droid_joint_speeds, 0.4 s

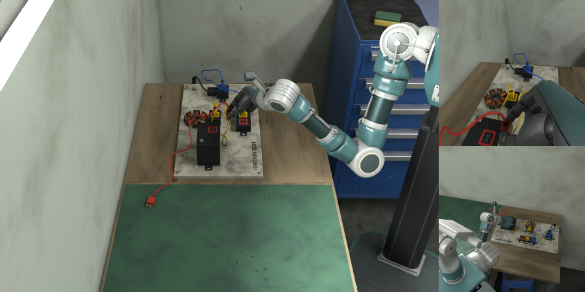R joints 22 -1 49 123 -60 -90 88, 292 -564 163, 32 -59 -74, -88 -48 0, 7, tips 16 31 124, 16 60 125, 7 45 63, -10 43 56, -22 42 51. Torso joints 739. Base. Camera 1387 66 1096, -65 -40 -65, -52 86 -1

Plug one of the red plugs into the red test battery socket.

[-0.03, 0.03, -0.02, -0.05, 0.02, 0.01, 0.07, 1.00, -0.002, 0.008, -0.002, 0.001, -0.004, 0.000, 0.000, 0.000, 0.000, 0.000, 0.000, 0.000, 0.000, 0.000, 0.000, 0.000, 0.000, 0.000, 0.000]
